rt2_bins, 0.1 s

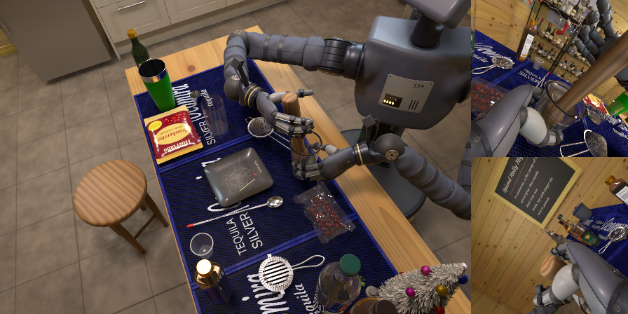R 392 -224 286, -28 95 11, 96 28 2, 88, tips 15 -5 124, 21 98 126, 4 97 125, -12 97 122, -28 99 105. L 400 -218 96, -25 -88 -41, -96 28 0, 68, tips 15 -7 124, 21 -89 125, 4 -89 125, -12 -88 122, -28 -86 109. Camera 943 -103 894, -48 -31 -82, -40 91 -11

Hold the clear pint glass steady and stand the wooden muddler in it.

0 128 128 128 128 128 128 20 128 128 128 128 128 128 128 128 128 128 128 128 128 128 128 128 128 128 128 128 128 115 128 128 128 128 128 128 128 128 128 128 128 128 128 128 128
